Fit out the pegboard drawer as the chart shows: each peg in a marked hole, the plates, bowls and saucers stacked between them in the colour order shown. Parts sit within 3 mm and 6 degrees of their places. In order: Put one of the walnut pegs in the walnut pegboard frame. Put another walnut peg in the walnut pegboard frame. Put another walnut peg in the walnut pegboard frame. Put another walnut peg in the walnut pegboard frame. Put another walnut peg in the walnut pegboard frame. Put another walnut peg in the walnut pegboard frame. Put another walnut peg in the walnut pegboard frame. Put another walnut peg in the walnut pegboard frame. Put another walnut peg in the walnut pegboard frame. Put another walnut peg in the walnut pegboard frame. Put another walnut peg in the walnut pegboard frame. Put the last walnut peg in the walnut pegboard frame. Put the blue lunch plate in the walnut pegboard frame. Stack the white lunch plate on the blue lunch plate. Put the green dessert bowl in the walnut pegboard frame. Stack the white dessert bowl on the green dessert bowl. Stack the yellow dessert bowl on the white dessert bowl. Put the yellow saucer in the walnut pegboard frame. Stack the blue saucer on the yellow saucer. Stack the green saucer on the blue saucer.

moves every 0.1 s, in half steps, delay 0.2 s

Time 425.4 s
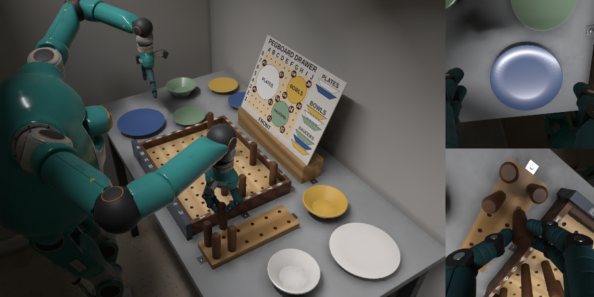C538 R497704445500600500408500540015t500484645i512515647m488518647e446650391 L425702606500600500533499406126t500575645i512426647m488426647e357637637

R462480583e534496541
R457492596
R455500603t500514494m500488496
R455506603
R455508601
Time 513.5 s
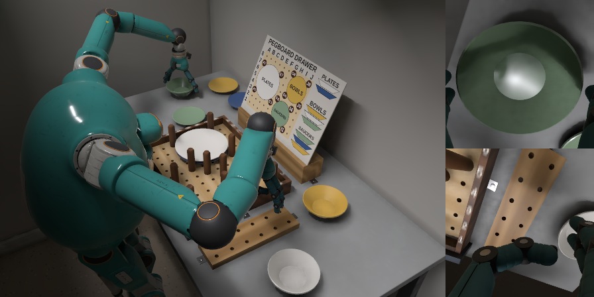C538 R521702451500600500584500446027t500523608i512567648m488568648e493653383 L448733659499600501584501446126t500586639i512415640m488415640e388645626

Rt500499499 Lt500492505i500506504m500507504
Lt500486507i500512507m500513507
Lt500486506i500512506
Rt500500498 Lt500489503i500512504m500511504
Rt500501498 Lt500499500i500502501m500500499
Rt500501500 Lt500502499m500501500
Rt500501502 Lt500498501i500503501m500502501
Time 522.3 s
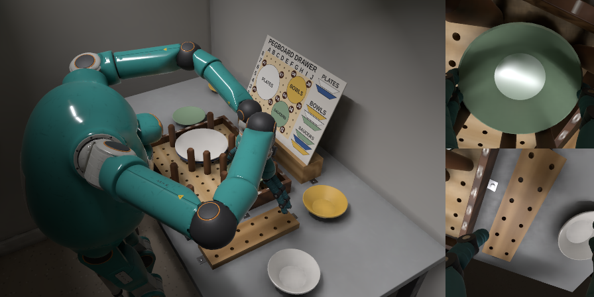C538 R521702451500600500584500446126t500435646i512593636m488593635e493654383 L516726505500600501575501434126t500576645i512426645m488427646e469650560

hold
R501500498t500505504i500494503m500494503 L500502500t500493503i500504502m500504502
R505502495500504500500t500511510i500487508m500487508 Lt500499500i500501500m500501500
R508504490500508500500t500512510m500487508 L500498500t500501500i500499500m500499500
R513506480500514500500t500510508i500489507m500489507 L500490500t500503499i500498500m500498500
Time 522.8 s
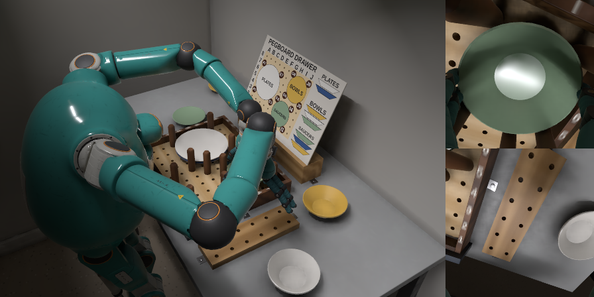C538 R521702451500600500584500446126t500400627i512601630m488601630e493653383 L517727505500600501575500434126t500576645i512426645m488427646e469650560

R521508470500520500500t500503502i500497501m500497501 L500478500t500503498i500497499m500497499
R528510459500526500500t500501501i500498501m500499501 L499460498t500505497i500494497m500494497
R533512452500530500500t500502501i500499501m500499500 L500450500i500494497m500494497
R535514447500532500500t500506503i500496503m500496502 L499448502
R537514445499534498500t500501501i500501500m500501500 L496456507i500498499
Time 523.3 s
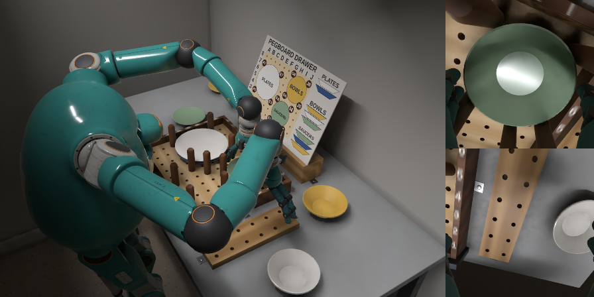C538 R526704444500600500575500434126t500412637i512588637m488587638e490653380 L516722505500600501575501434126t500580643i512422644m488423644e469647560

R537516445498536499500t500500501i500499500m500501500 L487466520
R537516445498536501500t500503502i500497501m500498501 L475474540
R537516446500536500500t500501500i500499500m500500501 L465480561
R538516448499534498500i500499501m500498502 L456484576
R533518452498532499500t500498499 L448486584e457476586
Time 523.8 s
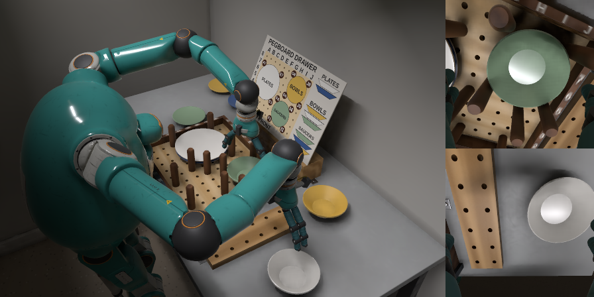C538 R536708429500600499550500414126t500414639i512586639m488587638e486652376 L514711510500600501575500433126t500583641i512418642m488418642e466640566

R528520457498530499500 L445488587e451476586
R524522465500526500500 L445490589e444482585
R518526474500522500500 L445494589e441490582
R512524484499516498500 L445490589e434488578
R506526490498510501500 L445492589e428490573
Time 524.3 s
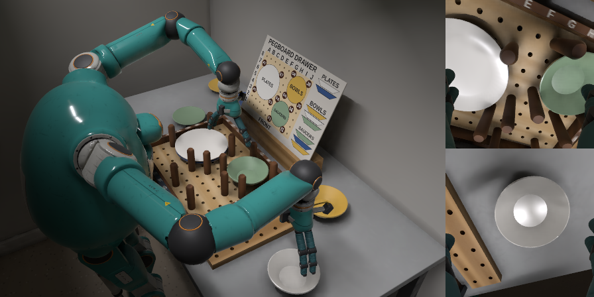C538 R544713417500600499523499403126t500414639i512585640m488585640e484653374 L500708532501600500575500434126t500583641i512418642m488418642e454635590

R503522495 L446492591e423494568
R502514499 L446494591e418496563
L446494591e414496558
L443494590e410498551
L445494589e409500545
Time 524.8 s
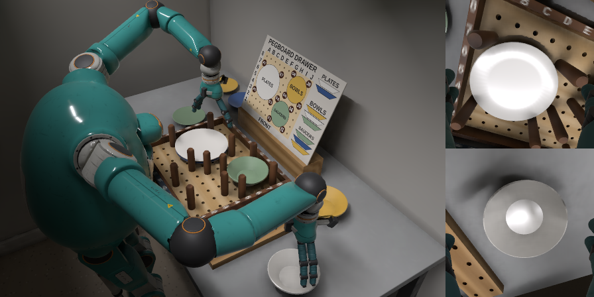C538 R546719414499600499515499401126t500414639i512585640m488585640e485655374 L485705557501600500575500434126t500583641i512418642m488418642e434632609

R500498500 L447492589e407498537
L448498582499500502500e413504530
L454492576e418500520
L460494567
R500502500500500500500 L465498555
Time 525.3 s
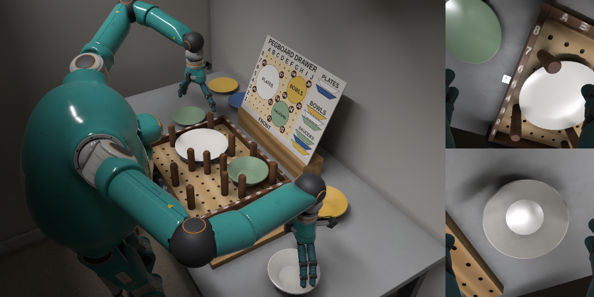C538 R546719414499600499515499401126t500414639i512585640m488585640e485655374 L471704580500600500575500433126t500583641i512418642m488418642e409632621

R500502500 L473498545
R500500500 L480498534
L487498522
L493498512
hold
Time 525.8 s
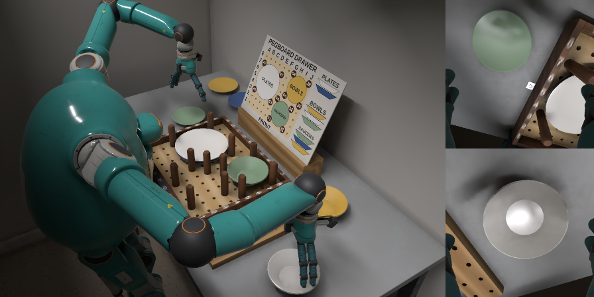C538 R546719414500600499515499401126t500414639i512585640m488585640e485655374 L462703595500600500575500433126t500583641i512418642m488418642e394633623

L501500502
hold
hold
R497506497 L500500500
R496514493
R493526489
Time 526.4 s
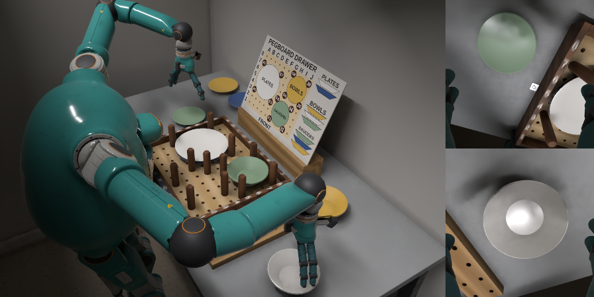C538 R546719414500600499515499401126t500414639i512585640m488585640e485655374 L461703596500600500575500433126t500583641i512418642m488418642e392633623

R491536488
R491540490
R497536495
R500530500
R500524500
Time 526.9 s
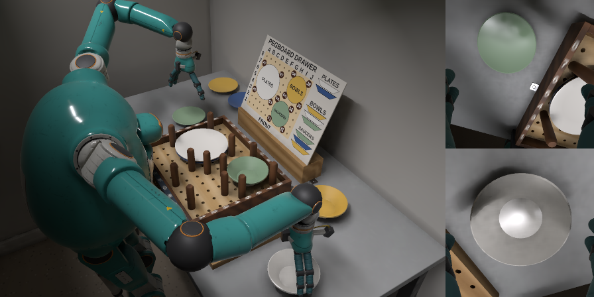C538 R544726412500600499515499401126t500414639i512585640m488585640e483657373 L461703596500600500575500433126t500583641i512418642m488418642e392633623

R500516500
R500510500
hold
hold
hold
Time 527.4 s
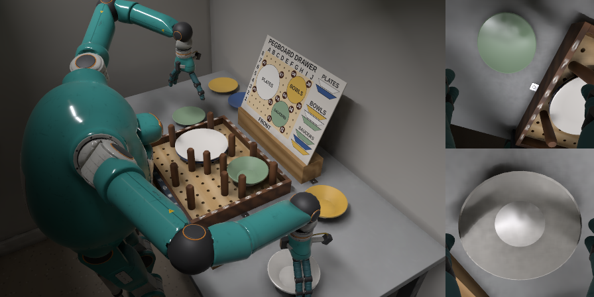C538 R544732411500600499515499401126t500414639i512585640m488585640e483659373 L461703596500600500575500433126t500583641i512418642m488418642e392633623

Rt500509506i500493505m500490506
Rt500512507i500489507m500486507
Rt500513505i500489506m500486505
Rt500511502i500487503m500487502
Rt500500499i500488501m500502499
Rt500497499i500501500m500496502
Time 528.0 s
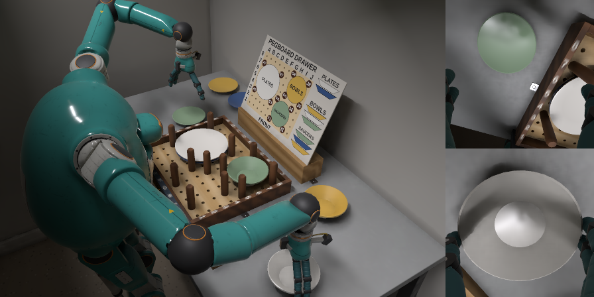C538 R544732411500600499515499401126t500424645i512577645m488575646e483659373 L461703596500600500575500433126t500583641i512418642m488418642e392633623

Rt500502502i500501501m500494503
Rt500506503i500501502m500492504
Rt500508504i500493503m500493502
R500502500t500511505i500491503m500490502
Rt500510504i500492502m500490501
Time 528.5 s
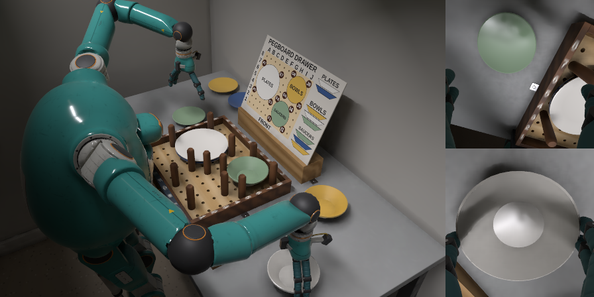C538 R544732411500600499515499401126t500422644i512574646m488572646e483659373 L461703596500600500575500433126t500583641i512418642m488418642e392633623

R498502501t500509504i500494501
R498500501
R500496500
R500490500
R500480500
R501468502
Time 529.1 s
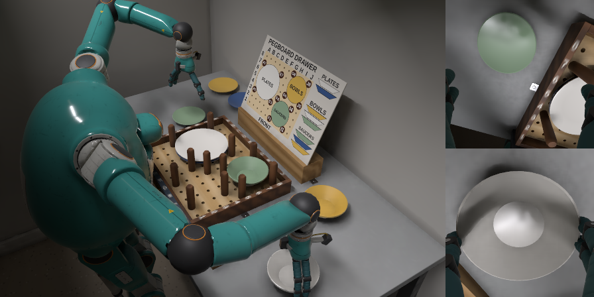C538 R544732412500600499515499401126t500422644i512572646m488571645e483659373 L461703596500600500575500433126t500583641i512418642m488418642e392633623

R499460504
R497454511
R491450519
R486448533
R479450547
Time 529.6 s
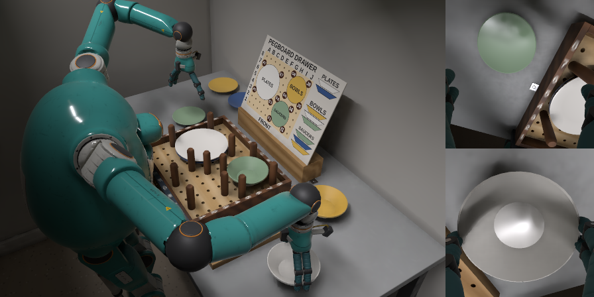C538 R543724413500600499515499401126t500423645i512572646m488571645e483656373 L461703596500600500575500433126t500583641i512418642m488418642e392633623

R475452561
R469458570
R465462580e525496522
R463466586e531498531
R460470591500500500500
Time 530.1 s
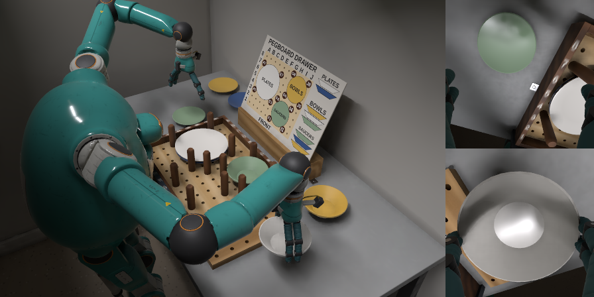C538 R537711426500600499515499401126t500423645i512572646m488571645e485653375 L461703596500600500575500433126t500583641i512418642m488418642e392633623

R461474593
R459478594
R460478591
R461478587500498500500
R464482582
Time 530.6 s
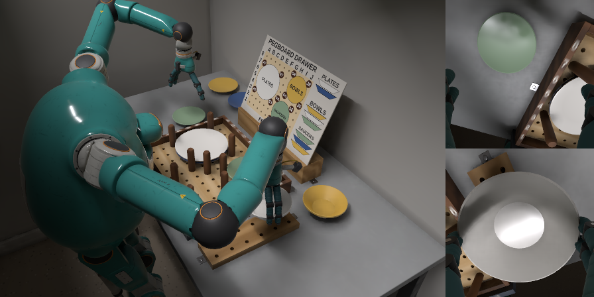C538 R527704451500600499515499401126t500423645i512572646m488571645e495655386 L461703596500600500575500433126t500583641i512418642m488418642e392633623

R470484572500500500500
R473486561
R478488549e519480538
R483490538e512474530
R489492528e508486523
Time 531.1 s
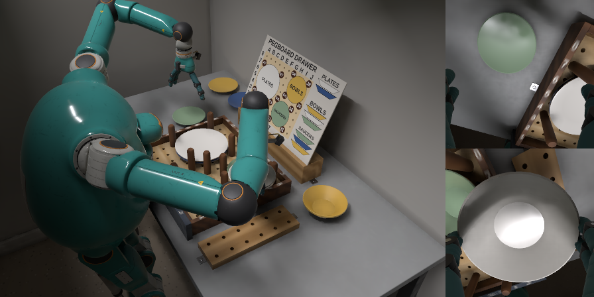C538 R518699472500600499515499401126t500423645i512572646m488571645e505657402 L461703596500600500575500433126t500583641i512418642m488418642e392633623

R493494519
R496498509
R499498502
hold
hold
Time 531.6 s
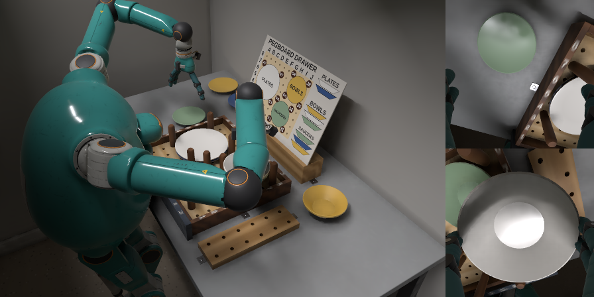C538 R515698479500600499515499401126t500423645i512572646m488571645e507653408 L461703596500600500575500433126t500583641i512418642m488418642e392633623

B501501505
B504506520
B507511537
B509514548
B510514547
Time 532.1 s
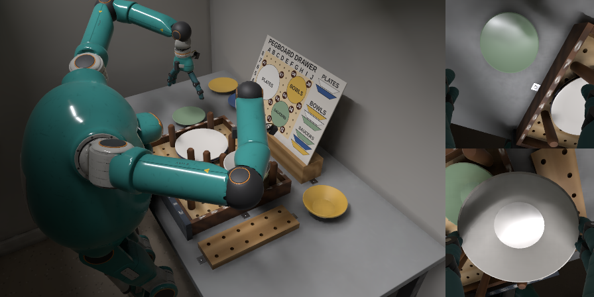C538 R516698482500600499517499401126t500423645i512572646m488571645e509653411 L459702598500600500576500435126t500583641i512418642m488418642e389633624

B508511535
B503505516
hold
hold
hold
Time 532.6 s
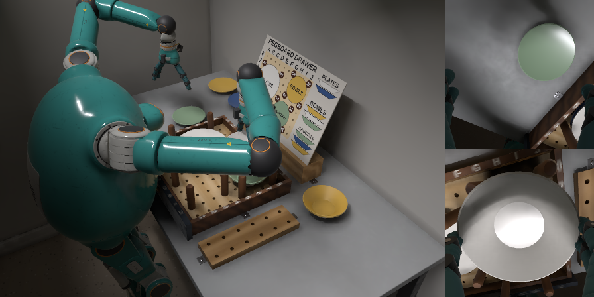C538 R517698506500600498531499405126t500423645i512572646m488571645e520653434 L445703613500600500584500446126t500583641i512418642m488418642e372633628

hold
hold
hold
hold
hold
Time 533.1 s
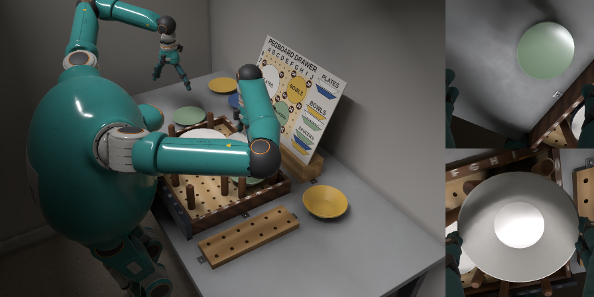C538 R517698504500600499530499405126t500423645i512572646m488571645e520653433 L445703612500600500584500446126t500583641i512418642m488418642e373633627

hold
R500504500502500499500
R500510500503500497500
R502520501505500497500
R503530503505500497500
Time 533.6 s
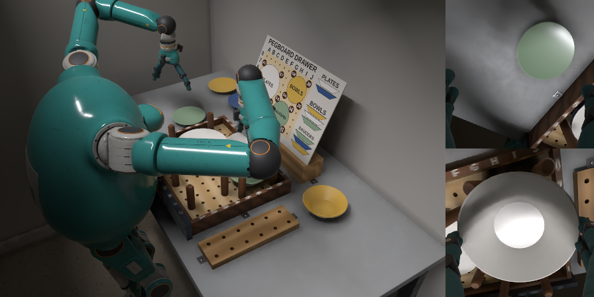C538 R517699504500600500530500405126t500423645i512572646m488571645e520653432 L445703612500600500584500446126t500583641i512418642m488418642e372633628

R503542503
R503548503
R502548501
R502544501502500499500
R500538500
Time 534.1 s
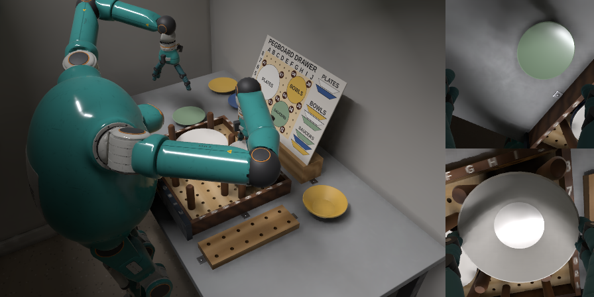C538 R518709505502600502530501405126t500423645i512572646m488571645e519658431 L445703612500600500584500446126t500583641i512418642m488418642e372633628

R500534500
R498530501
R498526501
R500520500
R500514500
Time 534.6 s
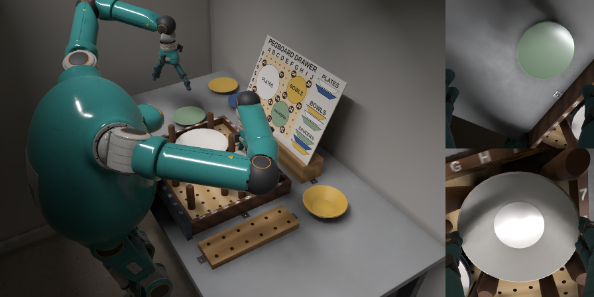C538 R518719505503600503530502405126t500423645i512572646m488571645e519664430 L445703612500600500584500446126t500583641i512418642m488418642e372633628

R500508500
R500504500
hold
R500500500
hold
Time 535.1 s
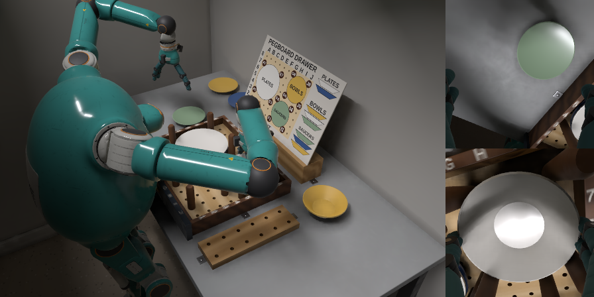C538 R518722505503600503530502405126t500423645i512572646m488571645e519666430 L445703612500600500584500446126t500583641i512418642m488418642e372633628

hold
Rt500504502i500497501m500495502
Rt500499500i500500501m500500501
Rt500499499i500502500m500502500
R500500500t500498499i500503500m500503500
Rt500497498i500504499m500504500
Rt500493495i500508496m500510496
Rt500496497m500508496
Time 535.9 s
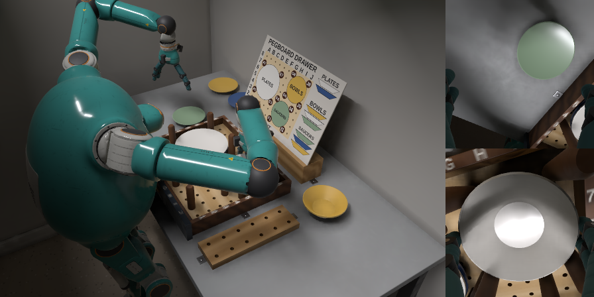C538 R518722505503600503530502405126t500421644i512574646m488573645e519666430 L445703612500600500584500446126t500583641i512418642m488418642e372633628

Rt500499499m500505497
Rm500501499
hold
hold
hold
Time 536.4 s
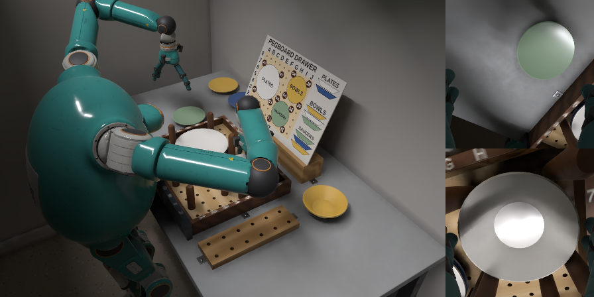C538 R518722505503600503530502405126t500417641i512582642m488582642e519666430 L445703612500600500584500446126t500583641i512418642m488418642e372633628

R500494500
R500486500
R500472500
R500458500
R503452495500502500500
R506454490498506501500
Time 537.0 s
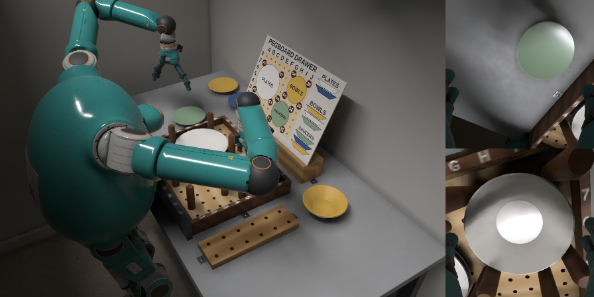C538 R518718505503600503530502405126t500417641i512582642m488582642e519664430 L445703612500600500584500446126t500583641i512418642m488418642e372633628

R516462475498512501500
R530474457498518501500
R542486439499524502500
R552492430499528502500
R562496432498530501500
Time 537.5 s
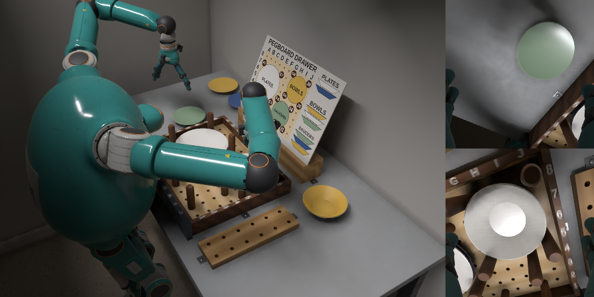C538 R522708498503600502520501402126t500417641i512582642m488582642e518658425 L445703612500600500584500446126t500583641i512418642m488418642e372633628

R577498440498534501500
R591498453499536502500
R598498465499534502500
R603500476498534501500
R605500484498534499500
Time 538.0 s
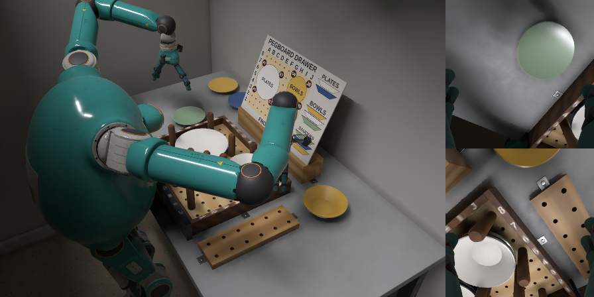C538 R543707482501600500489500401126t500417641i512582642m488582642e514655414 L445703612500600500584500446126t500583641i512418642m488418642e372633628

R602504487498532499500
R594512489500530500500
R580522491500528500500
R563532496499524498500
R543538499498518499500
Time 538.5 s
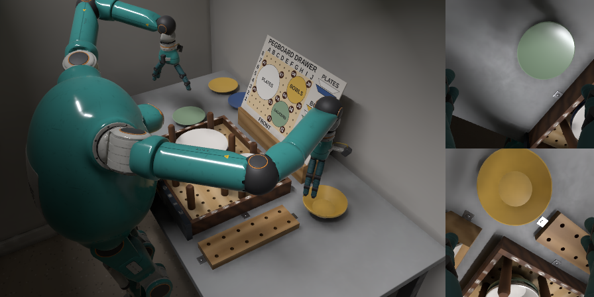C538 R569709477499600500460499408126t500417641i512582642m488582642e518658424 L445703612500600500584500446126t500583641i512418642m488418642e372633628

R523540500499512498500
R510534499499506498500
R502524499
R500512500
hold
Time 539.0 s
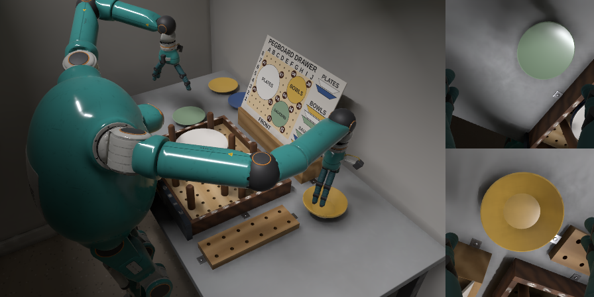C538 R577718476499600499449499414126t500417641i512582642m488582642e520662431 L445703612500600500584500446126t500583641i512418642m488418642e372633628

hold
hold
R499506496t500497498i500503498m500503498
R498514494
R498528494t500497498m500503498
R499538498
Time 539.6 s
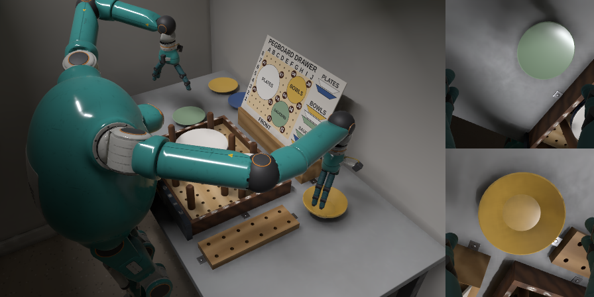C538 R577720476499600499449499414126t500416640i512583642m488583641e519663431 L445703612500600500584500446126t500583641i512418642m488418642e372633628

R500540500
R500538500
R500532500
R500524500
R498516501
